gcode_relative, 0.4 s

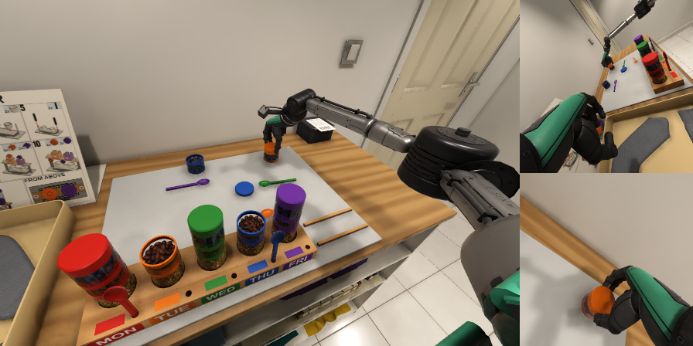R 700 -338 68, 1 1 -100, 100 0 1, 50, tips 15 15 124, 23 79 125, 5 79 125, -11 43 55, -22 42 51. L 495 390 212, 8 -23 -97, -36 90 -25, 16, tips 17 -25 106, 17 -68 108, 6 -43 74, -10 -40 66, -22 -39 59. Base. Head -23 31. Camera 140 -34 440, 71 -33 -62, -39 -92 5

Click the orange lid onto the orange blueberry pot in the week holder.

T1 G91 G1 X-0.5 Y-0.1 Z-14.4 A0.0 B0.0 C0.0 S34.8
T2 G91 G1 X0.0 Y0.0 Z0.0 A0.0 B0.0 C0.0 S15.6
